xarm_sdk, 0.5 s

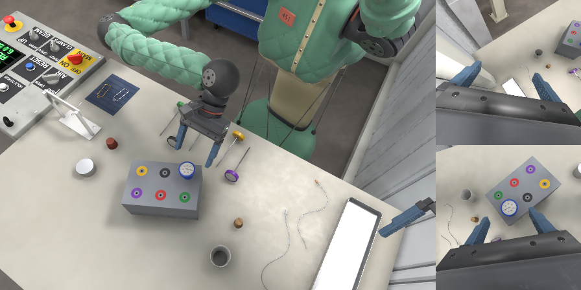R 723 78 189, 59 11 -80, 18 -98 0, 84. L 690 537 372, 71 -21 -67, -51 -81 -28, 110. Camera 932 337 834, -37 -31 -88, -67 74 2
right.set_servo_cartesian([723.4, 77.7, 189.0, 179.8, -36.8, 10.6])
right.set_gripper_position(649)
left.set_servo_cartesian([689.6, 536.7, 372.5, -157.2, -43.1, -48.0])
left.set_gripper_position(850)

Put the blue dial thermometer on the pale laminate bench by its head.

right.set_servo_cartesian([750.0, 78.8, 154.2, 179.8, -36.6, 10.4])
right.set_gripper_position(464)
left.set_servo_cartesian([689.5, 536.7, 372.5, -157.1, -43.1, -48.1])
